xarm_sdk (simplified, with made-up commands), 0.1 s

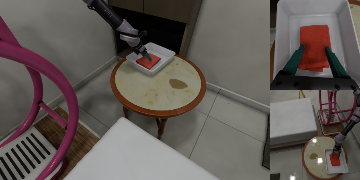R 911 -228 521, 54 -15 -83, -27 -96 0, 60. Camera 221 -648 1065, 54 41 -73, 59 -81 -2
arm.set_servo_cartesian([911.0, -227.8, 521.1, 179.9, -34.3, -15.4])
arm.set_gripper_position(637)

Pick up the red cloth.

arm.set_servo_cartesian([912.9, -228.2, 501.5, 179.9, -34.4, -15.3])
